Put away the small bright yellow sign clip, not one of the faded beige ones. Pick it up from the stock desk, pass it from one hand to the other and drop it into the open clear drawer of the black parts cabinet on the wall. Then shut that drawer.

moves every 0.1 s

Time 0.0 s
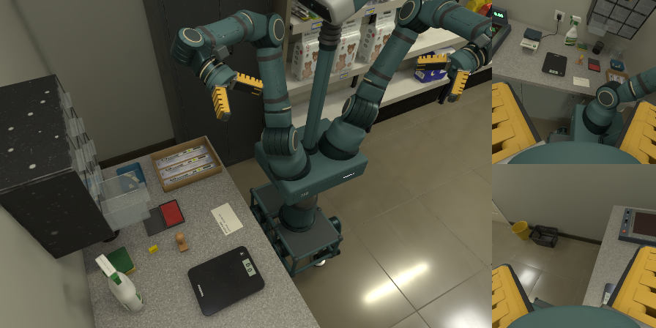C549 R503621404570542442437498422087e520623496 L623624428415540466457485589087e649625525

R500500500500500500461
R497505499500501500500
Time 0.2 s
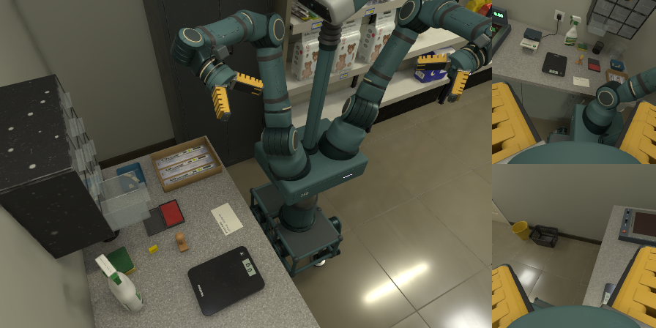C549 R503621404570542442437498422087e520623496 L623624428415540466457485589087e649625525

R491513497500503500500
R485523496501506501500
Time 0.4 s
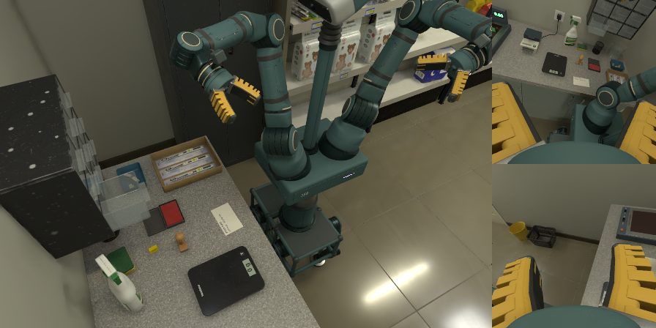C549 R501625403568543440435498424053e520623496 L623624428415540466457485589087e649625525

R480531494502509502500
R476538494502511502500
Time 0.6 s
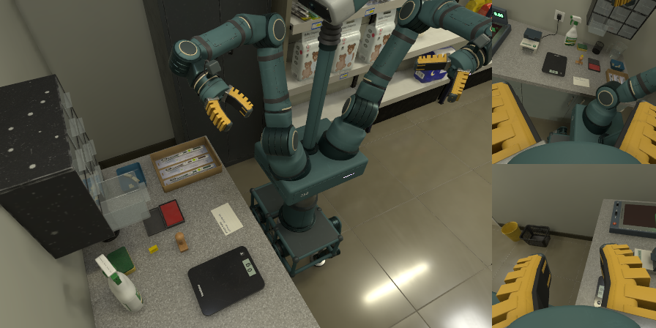C549 R497632402563544436430498429050e521623496 L623624428415540466457485589087e649625525

R474543493502513502500
R472545493502516502500
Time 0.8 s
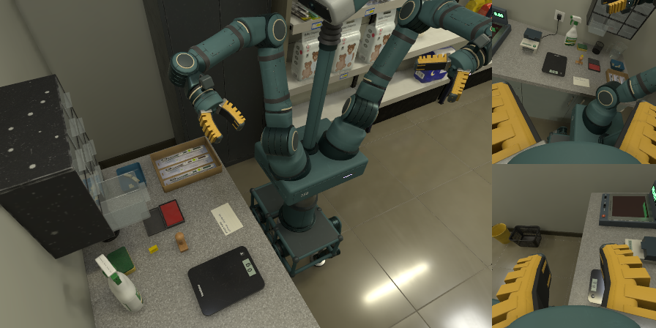C549 R491641401556546431423498436050e521622496 L623624428415540466457485589087e649625525

R471545494503517502500
R472544496503517502500
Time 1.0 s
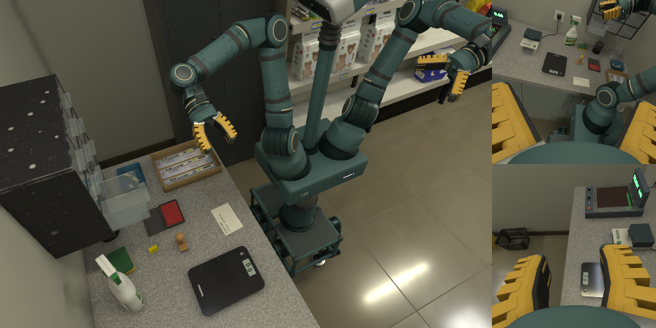C549 R485651399547548426416499446050e522622495 L623624428415540466457485589087e649625525

R473545496503518502500
R473544497504519502500
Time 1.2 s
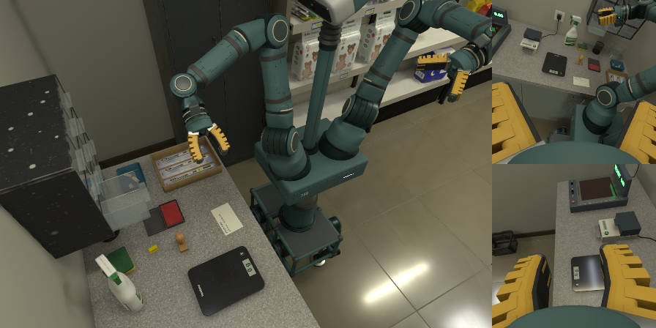C549 R481658399539549422411499454050e523621493 L623624428415540466457485589087e649625525

R473544498504519501500
R475542499504518501500
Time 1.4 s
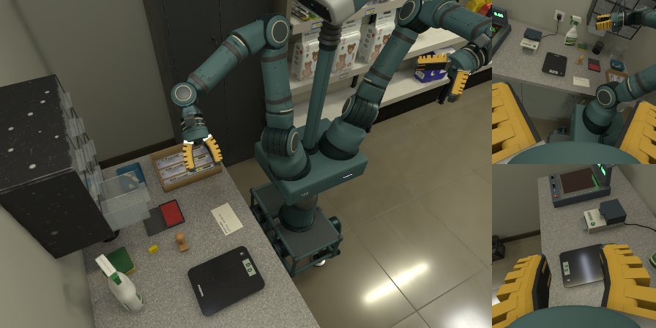C549 R474669398526552419405500470050e523620491 L623624428415540466457485589087e649625525

R475543500504519501500
R475541502504519501500
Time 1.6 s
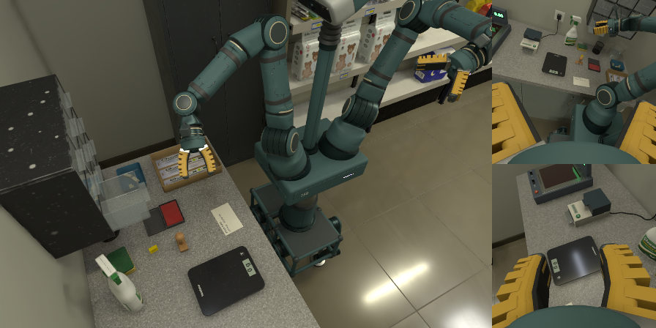C549 R468678398514555417402500483050e522620489 L623624428415540466457485589087e649625525

R475541503504519501500
R475542505504519501500
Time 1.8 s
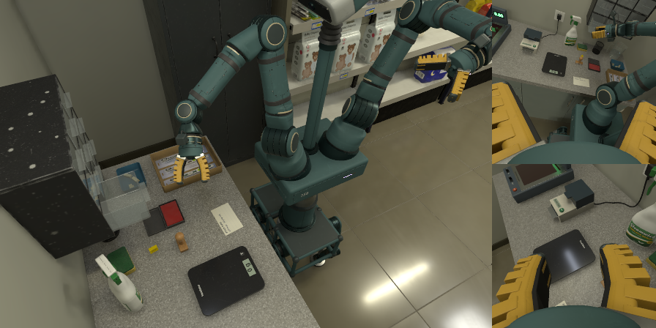C549 R463687399503557418400500496050e520619487 L623624428415540466457485589087e649625525

R476543506504519500500
R476543508504519500500
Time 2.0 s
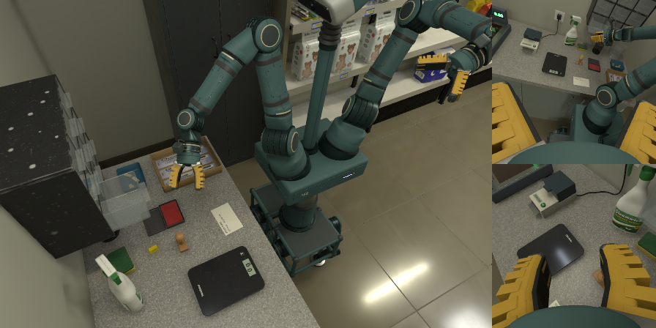C549 R458696401492559420400500510050e517619485 L623624428415540466457485589087e649625525

R476543510503518500500e476503491
R477543512503518499500e472506493
